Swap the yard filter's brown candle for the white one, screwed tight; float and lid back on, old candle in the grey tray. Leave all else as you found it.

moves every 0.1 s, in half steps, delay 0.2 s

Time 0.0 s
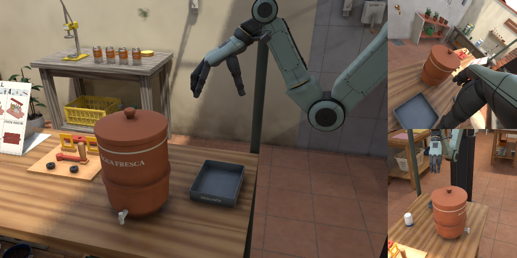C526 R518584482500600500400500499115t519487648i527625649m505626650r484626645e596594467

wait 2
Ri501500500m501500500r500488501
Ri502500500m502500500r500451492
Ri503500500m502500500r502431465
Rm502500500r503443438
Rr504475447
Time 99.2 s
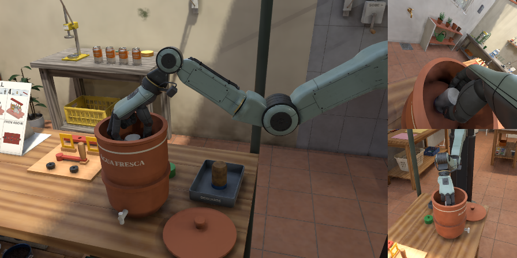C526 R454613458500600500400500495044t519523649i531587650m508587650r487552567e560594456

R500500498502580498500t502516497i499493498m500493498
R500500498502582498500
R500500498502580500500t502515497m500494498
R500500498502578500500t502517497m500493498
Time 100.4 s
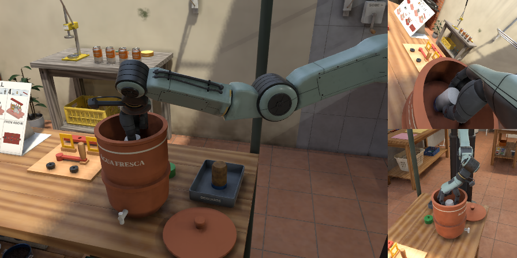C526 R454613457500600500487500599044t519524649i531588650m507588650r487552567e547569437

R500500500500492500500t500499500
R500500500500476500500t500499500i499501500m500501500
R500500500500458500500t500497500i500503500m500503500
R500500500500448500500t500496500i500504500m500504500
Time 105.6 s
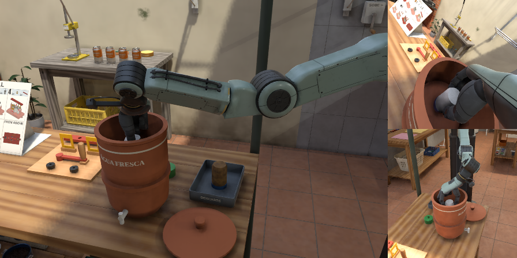C526 R454613457500600500488500599046t518523648i531588650m508589649r487552567e547568437

R500500498500476500500t500499500i500501500m500501500
R500500498500462500500t500497500i500503500m500502500
R500500500500452500500t500496500i500504500m500504500
R500500502500444500500
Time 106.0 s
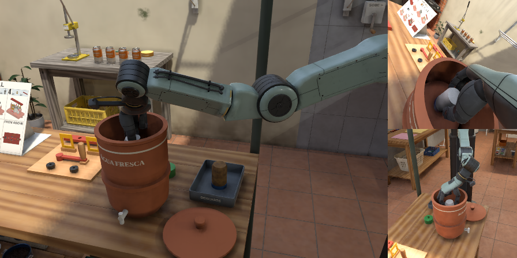C526 R454613457500600500472500596050t518521649i531590650m508591650r487552567e550576438

R500500502500440500500i500501500r500499501
R502502502500436500500t501500500m500499500r500498506
R502502500500428500500m500499500r500497508
R500500500498424500500r500498508
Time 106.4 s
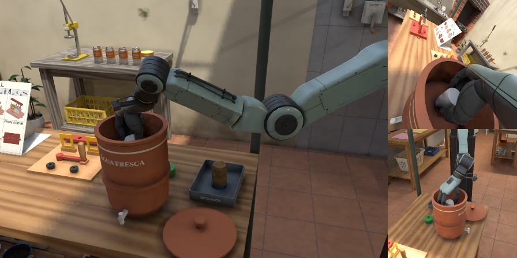C526 R454613457500600500432500573055t518518648i531593650m508593650r487551570e556589442

R500500502498422500500r500499506
R500500502498422502500
R500500502498422502500r500500502
R500500502498422500500
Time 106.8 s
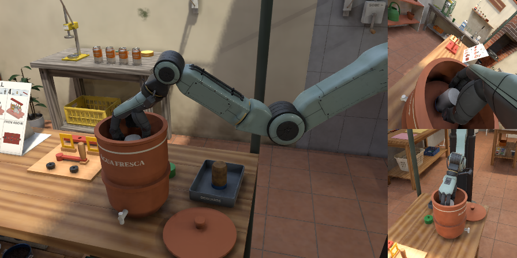C526 R454613457500600501402500522055t519519648i531593650m508593650r487548579e560595451

R500500502498424500500
R500500502498426500500
R500500502498428498500
R500500500498432498500
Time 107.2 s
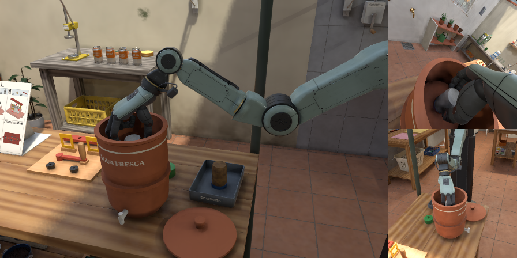C526 R454613457499600501407500463055t519519648i531593650m508593650r487549579e558591460

R500500500496438500500
R502498500496444500500t500503500i500497500m500497500
R502498502498454498500t500505500i500495500m500495500
R500500500500468498500i500495500
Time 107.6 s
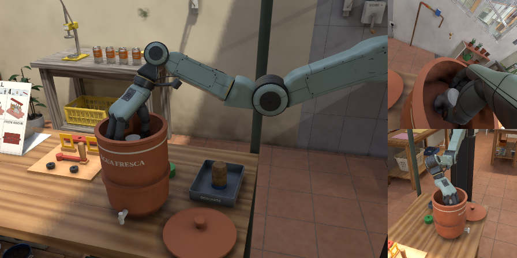C526 R454613457499600500435500424053t519519649i531592650m508592650r487549579e552577467

R500500500500480500500t501500500i500499500m500499500
R500498500500490500500t501509499i499497499m500497499r500500499
R500498500t501524495i499490498m500491497r500500497
Rt502537490i498483496m500484495r500500496
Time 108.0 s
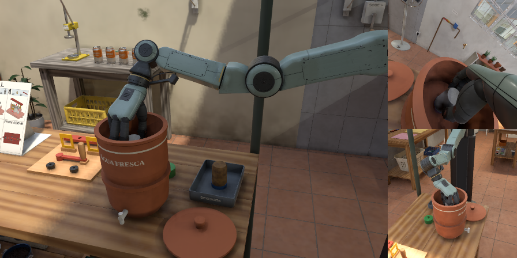C526 R454613458500600500450500414047t520522649i531588650m508588649r487549579e548567468

Rt502537489i498482496m500484495
Rt503538488i498480495m500482494r500500497
R500498498500502500500t502535490i498482496m500484495r500500497
R500498498500510500500t502531492i498484497m500486496r500500497
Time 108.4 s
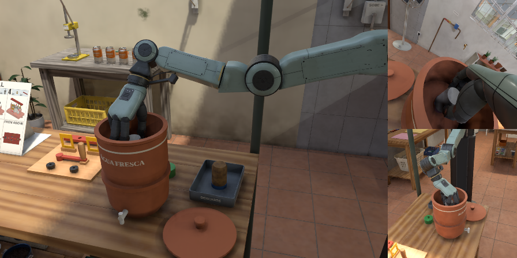C526 R454613458500600500450500414043t520524648i531587650m508586649r487549575e548567468

R500500498500522500500t501527494i498486498m500488497r500501497
R500500498500536500500t502523495i498489498m500490498r500501497
R500500498500546500500t501518496i498491498m500492498r500501497
R500500498500556500500t502515497i499493498m500494498r500501497
